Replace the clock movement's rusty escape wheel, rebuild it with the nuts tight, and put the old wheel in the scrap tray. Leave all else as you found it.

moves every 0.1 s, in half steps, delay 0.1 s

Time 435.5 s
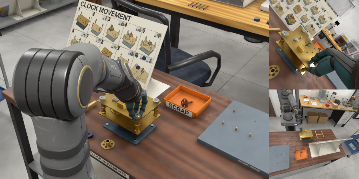C535 R503646430499600500564501577009t513529604i521549605m505553606e477559341

R506498498499612498500m500489496
R506498498499628496500
R506498498499636496500
R505498496499638496500
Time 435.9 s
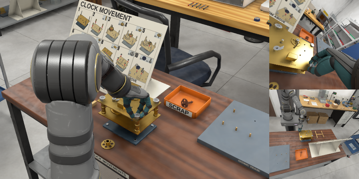C535 R504646430498600500596501528009t514529604i521549605m506553606e479560349

R505498496499638498500
R503498495497638499500
R503498495497636499500
R501498496496608499500t498511496i498494498m499492496
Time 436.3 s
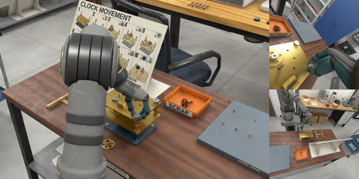C535 R504646430499600501586501450010t515528605i521549605m506552606e485566366

R501498496497566499500
R499498496498528501500t499506498i499497499m500496498
Rt501500500i501500500m501500500
R499498496498474501500t500499500i500501500m500501500
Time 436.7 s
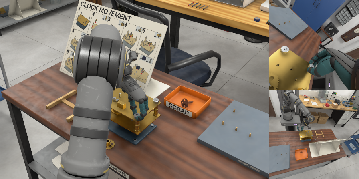C535 R504646430500600501561500421011t514527605i521549605m506552605e487572375

R499500496498428501500t500499500i500502500m500502500
R501498497498390501500t499498500i499502500m500502500
R501498497498370501500t499497500i500503500m500504500
R501498497498362501500t499496500i499505500m500504500
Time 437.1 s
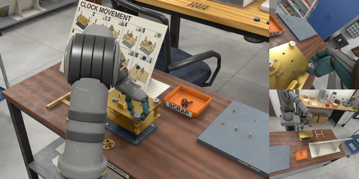C535 R504646430500600501587501451016t515525605i521552606m506554606e486568370

R501498497499362498500t499497500m499502500
R501498497499362498500t499499500
R501500497500364500500t499500500
R501500497500374500500t499500500
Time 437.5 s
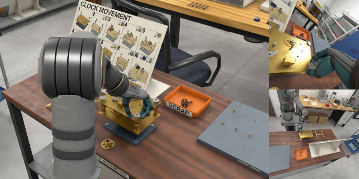C535 R504646430500600500595500530022t514522605i521557606m505557605e481561353

R501498497500390500500
R502498499500406500500
R504498501500416500500
R505498503503424501500
